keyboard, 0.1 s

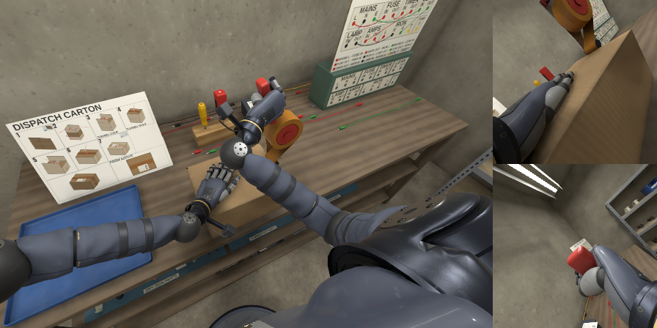R 44 298 530, -13 -6 99, 94 -34 10, 0, tips 10 57 102, 19 35 74, 5 35 73, -9 29 72, -15 23 78. L -72 623 387, 16 88 45, -28 47 -84, 29, tips 52 -105 74, 28 -143 97, 4 -154 102, -17 -145 97, -40 -123 85. Base. Head -31 50. Camera 708, 0 77 64, 100 0 0

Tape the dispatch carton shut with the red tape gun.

R> a8 s4
